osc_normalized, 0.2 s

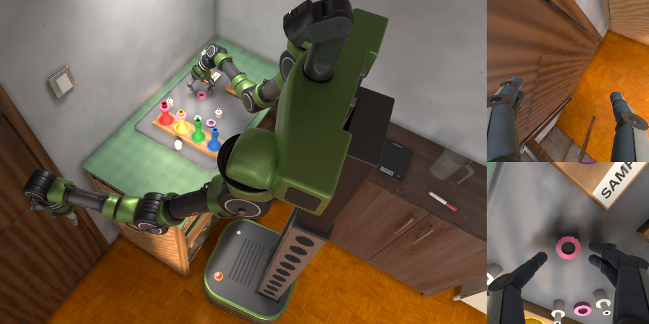R 568 -499 45, 0 0 -100, -83 -56 0, 63, tips 0 -40 146, 12 39 147, -12 39 147. L 707 354 145, 47 10 -88, -86 -18 -48, 126, tips 0 75 145, 12 -74 147, -12 -74 147. Base. Camera 4 596 1325, 14 -53 -84, -92 -39 9

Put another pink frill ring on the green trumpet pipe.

[0.000, 0.000, -0.050, 0.000, 0.000, 0.000, 0.08, 0.000, 0.027, 0.000, 0.000, -0.030, 0.000, 0.000, -0.024, 0.000, 0.000, 0.000, 0.000, 0.000, 0.000, 0.000, -1.00, 0.000, 0.000, 0.000, 0.000, 0.000, 0.000, 0.000, 0.000, 0.000, 0.000, 0.000, 0.000]
